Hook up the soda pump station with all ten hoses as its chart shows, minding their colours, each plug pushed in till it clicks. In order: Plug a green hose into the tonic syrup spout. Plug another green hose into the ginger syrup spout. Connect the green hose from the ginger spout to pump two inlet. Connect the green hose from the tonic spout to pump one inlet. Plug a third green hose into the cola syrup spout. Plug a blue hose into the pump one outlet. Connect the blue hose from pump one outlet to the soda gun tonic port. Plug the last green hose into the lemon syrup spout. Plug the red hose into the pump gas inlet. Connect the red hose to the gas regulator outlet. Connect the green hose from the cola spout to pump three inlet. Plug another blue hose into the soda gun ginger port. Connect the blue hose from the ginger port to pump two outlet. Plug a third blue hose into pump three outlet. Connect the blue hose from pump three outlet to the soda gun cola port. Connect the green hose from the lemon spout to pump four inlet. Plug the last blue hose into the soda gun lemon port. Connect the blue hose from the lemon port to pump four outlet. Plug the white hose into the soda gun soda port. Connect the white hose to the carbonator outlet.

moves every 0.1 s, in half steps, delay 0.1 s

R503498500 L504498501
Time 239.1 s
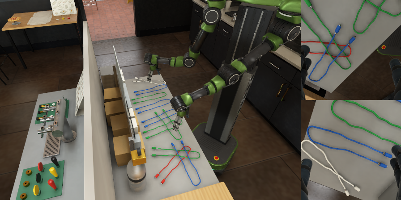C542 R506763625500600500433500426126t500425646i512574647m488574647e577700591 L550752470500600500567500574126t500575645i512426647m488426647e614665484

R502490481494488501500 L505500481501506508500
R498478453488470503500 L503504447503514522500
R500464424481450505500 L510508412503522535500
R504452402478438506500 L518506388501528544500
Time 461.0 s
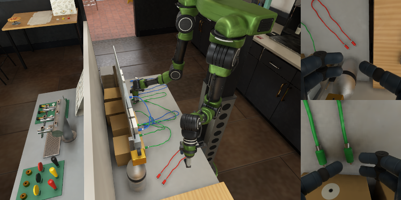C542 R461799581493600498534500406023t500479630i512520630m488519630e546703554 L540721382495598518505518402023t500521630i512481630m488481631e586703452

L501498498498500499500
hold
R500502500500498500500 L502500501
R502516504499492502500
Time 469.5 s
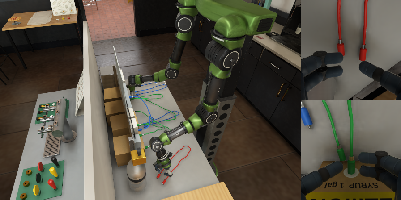C542 R457787589495600498527499404023t500480630i512519631m488520631e546703554 L512796401495600495576500435023t500521630i512481630m488481631e573703442

R562388495492492497500
R555384494491492495500
R553382493491490495500 L500500500
R553380493491490495500
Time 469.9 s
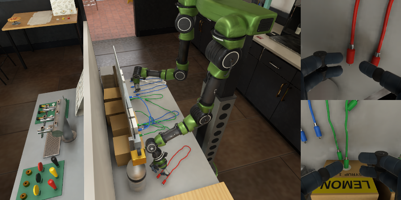C542 R467767589497600493532495405023t500480630i512519631m488520631e559703551 L509799403496600494580500440023t500521630i512481630m488481631e570703441

R553382493492490494500
R553382493492490494500
R550382493492490494500
R552382495491490495500
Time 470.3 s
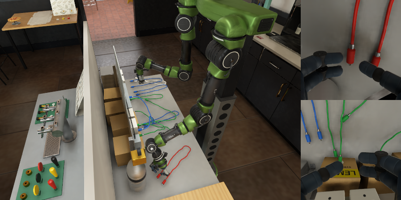C542 R477746587500599489537489408023t500480630i512519631m488520631e564703549 L509799403496600494580500439023t500521630i512481630m488481631e570703441

R550384493491490495500 L503498500
R548396494494492495500
R539414495494494495500
R525446497
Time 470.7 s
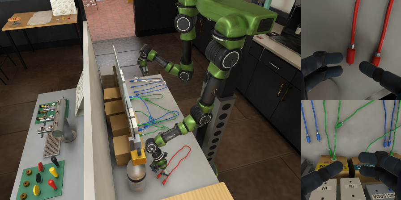C542 R485726586503599484542485411023t500480630i512519631m488520631e564703548 L509799403496600494580500439023t500521630i512481630m488481631e570703441

hold
R504494501498498499500
hold
hold
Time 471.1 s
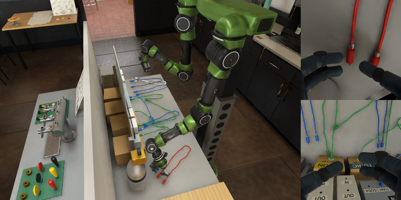C542 R487721586504598483543483411023t500480630i512519631m488520631e562703549 L509799403496600494580500439023t500521630i512481630m488481631e570703441

hold
hold
R503498500 L502500501
L500500503
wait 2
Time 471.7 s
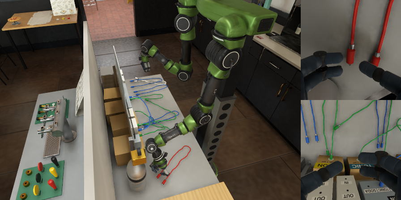C542 R487721586504598483543482412023t500480630i512519631m488520631e562703549 L509799404496600494580500439023t500521630i512481630m488481631e570703441

hold
L503518500
L504536501499500502500
L504544501
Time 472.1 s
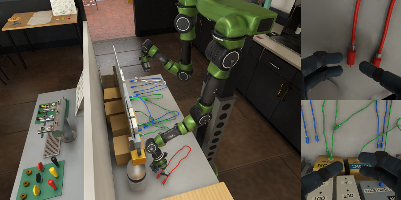C542 R487721586504598483543483412023t500480630i512519631m488520631e562703549 L509802404496600494580500439023t500521630i512481630m488481631e568702441

L503538500
L503530500
L503526500
L503516500
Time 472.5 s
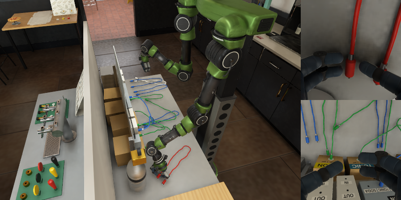C542 R487721586504598483543483412023t500480630i512519631m488520631e562703549 L509809404495600494580500439023t500521630i512481630m488481631e564702439

hold
Lt500496501i500505501m500505500
Lt500496501i500505500
Lt500496501i500505500m500505500
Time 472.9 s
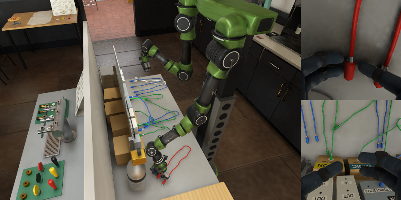C542 R487721586504598483543482412023t500480630i512519631m488520631e562703549 L510809404495600493580500439016t500517629i512484630m488484631e564702439

Lt500496501i500505500m500505500
L502504501t500501501i500505500m500501500
Li500505501
Lt500498499i500502499m500503498
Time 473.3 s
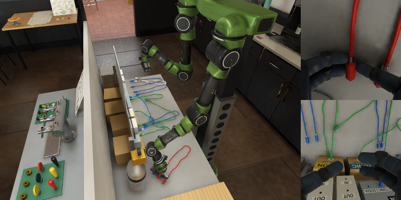C542 R487721586504598483543482412023t500480630i512519631m488520631e562703549 L509809404495600493580500439011t500516629i512489631m488486631e564702439

R503498500 Lt500489494i500506496m500509495
Lt500482489i500510493m500514492
Lt500482488i500512493m500515492
Li500513493m500515492
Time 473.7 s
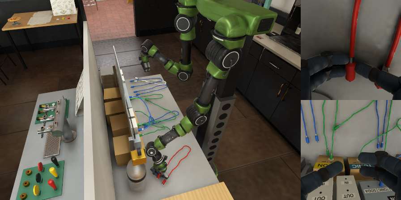C542 R487721586504598483543482412023t500480630i512519631m488520631e562703549 L509809404495600494580500439007t500513627i512489629m488487630e564702439

hold
hold
L503492500
L504482501
L506468505500502500500
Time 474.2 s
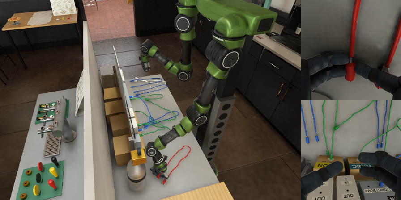C542 R487721586504598483543482412023t500480630i512519631m488520631e562703549 L509809404495600494580500439007t500513627i512489630m488487630e565702440

L511458511500504500500
L526440532500510500500
L543424553500516500500
L554412567500520500500
